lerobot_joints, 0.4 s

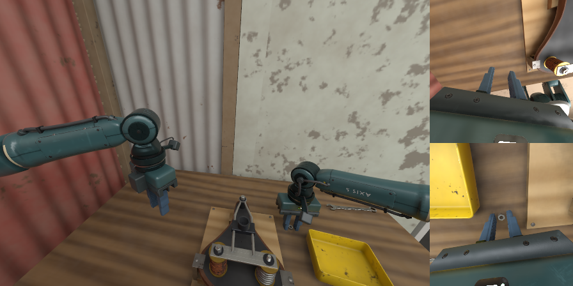R joints 91 35 -102 88 -89 79 -133, 511 -172 13, 1 -1 -100, -9 100 -1, 24. L joints 105 55 -87 120 105 -98 -140, 373 206 174, 0 -1 -100, -45 -89 1, 31. Torso joints 325. Base. Camera 120 17 468, 90 17 -40, 18 -98 0
{"right_j1.pos": 91.0, "right_j2.pos": 35.2, "right_j3.pos": -102.0, "right_j4.pos": 87.9, "right_j5.pos": -89.3, "right_j6.pos": 78.6, "right_j7.pos": -132.6, "right_grip.pos": 22, "left_j1.pos": 105.3, "left_j2.pos": 54.9, "left_j3.pos": -87.2, "left_j4.pos": 120.1, "left_j5.pos": 105.4, "left_j6.pos": -98.2, "left_j7.pos": -139.9, "left_grip.pos": 28, "t1.pos": 324.7, "forward.pos": 0.0, "left.pos": 0.0, "turn_left.pos": 0.0}

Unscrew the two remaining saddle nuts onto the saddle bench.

{"right_j1.pos": 91.9, "right_j2.pos": 35.4, "right_j3.pos": -101.5, "right_j4.pos": 88.3, "right_j5.pos": -88.7, "right_j6.pos": 79.7, "right_j7.pos": -132.6, "right_grip.pos": 27, "left_j1.pos": 105.3, "left_j2.pos": 54.9, "left_j3.pos": -87.2, "left_j4.pos": 120.2, "left_j5.pos": 105.4, "left_j6.pos": -98.1, "left_j7.pos": -139.9, "left_grip.pos": 28, "t1.pos": 324.8, "forward.pos": -0.2, "left.pos": 0.1, "turn_left.pos": 0.0}
